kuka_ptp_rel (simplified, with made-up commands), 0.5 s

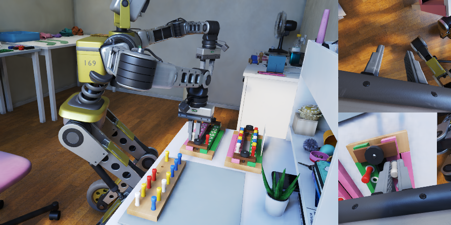R joints 105 75 -116 129 -95 78 -13, 326 -287 46, 0 0 -100, -93 38 0, 11. L joints 105 37 -92 104 104 -94 -168, 418 127 182, 0 0 -100, -83 -56 0, 39. Torso joints 227. Base. Camera 199 -1128 448, 4 94 -35, 100 -2 5

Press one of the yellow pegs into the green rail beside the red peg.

R: PTP_REL {A1 0.64, A2 0.30, A3 0.66, A4 0.30, A5 0.80, A6 0.90, A7 -0.15}
R: GRIP(23.4)
